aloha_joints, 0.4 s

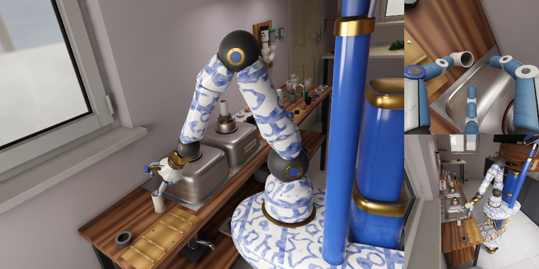R joints -24 13 -19 140 34 -14 46, 513 -4 128, 65 -14 -75, 15 -94 30, 66, tips 0 -41 147, 36 21 147, -36 21 146. Torso joints 468. Base. Camera -7 677 688, 39 -82 -42, -92 -36 -14
[-0.416, 0.231, -0.333, 2.437, 0.592, -0.250, 0.795, 0.47, 0.000, -0.041, 0.147, 0.036, 0.021, 0.147, -0.036, 0.021, 0.146, 0.468, 0.000, 0.000, 0.000]

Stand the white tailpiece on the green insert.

[-0.442, 0.296, -0.324, 2.432, 0.634, -0.321, 0.808, 0.46, 0.000, -0.041, 0.147, 0.036, 0.021, 0.147, -0.036, 0.021, 0.146, 0.468, 0.000, 0.000, 0.000]
